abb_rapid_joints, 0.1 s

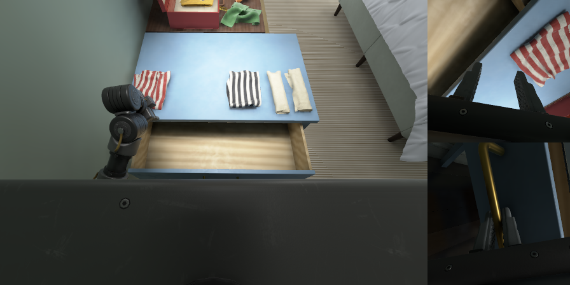R joints -38 -1 -18 97 -6 -3 88, 254 -56 707, 76 41 -50, 55 0 83, 12. L joints 10 11 -19 121 30 -106 -67, 497 240 911, 41 -4 -91, 79 51 34, 50. Torso joints 815. Base. Head 0 66. Camera 112 0 1487, 40 0 -91, 0 -100 0
T_ROB_R: MoveAbsJ [-38.3,-0.6,-18.0,97.4,-6.4,-2.9,88.3], vmax, fine, tool0;
T_ROB_R: g_MoveTo 11.9;
T_ROB_L: MoveAbsJ [10.4,11.3,-19.1,121.4,30.1,-105.6,-67.3], vmax, fine, tool0;
T_ROB_L: g_MoveTo 49.9;
Set_torso [815.2];
Set_base [0.0,0.0,0.0];
Set_head [-0.1,66.1];

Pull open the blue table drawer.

T_ROB_R: MoveAbsJ [-41.2,-0.2,-18.3,97.6,-6.4,-0.9,87.8], vmax, fine, tool0;
T_ROB_R: g_MoveTo 0.0;
T_ROB_L: MoveAbsJ [10.3,11.4,-19.3,121.6,30.0,-105.7,-67.0], vmax, fine, tool0;
Set_base [0.2,0.0,0.0];
